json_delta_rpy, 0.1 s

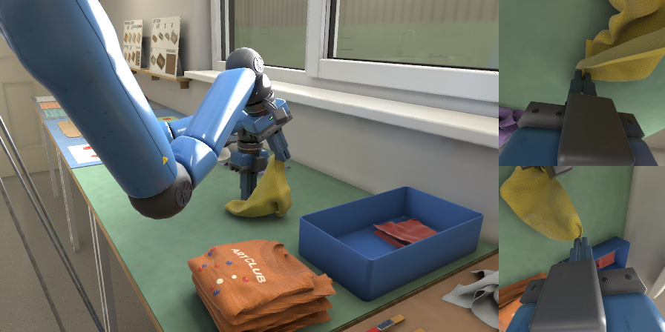R 570 5 947, 45 -1 -89, 89 0 45, 2. L 573 156 793, -4 0 -100, -99 -16 4, 7. Base. Camera 41 -688 1209, 51 80 -32, 84 -54 0

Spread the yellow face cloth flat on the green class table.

{"right": {"grip": 0.01}, "left": {"position": {"x": -0.8, "y": -0.2, "z": 0.2}, "grip": 0.02}}
